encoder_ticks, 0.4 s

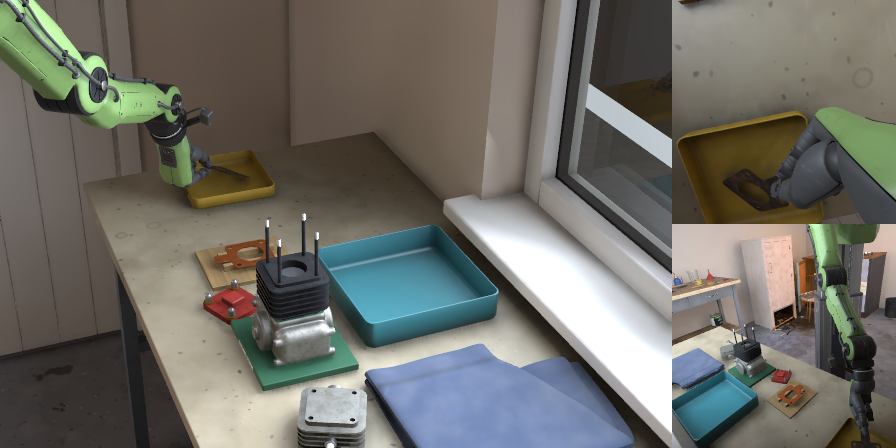R joints 35 3 32 -41 -171, 654 -230 52, 87 -14 -47, -46 11 -88, 0, tips 15 38 124, 17 52 126, 6 46 62, -10 44 55. Torso joints 856. Base. Camera -1041 -982 1039, 82 24 -52, 29 -96 1
2441,2080,2410,1576,107,0,15,38,124,17,52,126,6,46,62,-10,44,55,856,0,0,2048

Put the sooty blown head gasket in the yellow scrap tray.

2441,2080,2411,1576,107,14,15,27,124,14,69,125,6,45,66,-10,42,60,856,0,0,2048
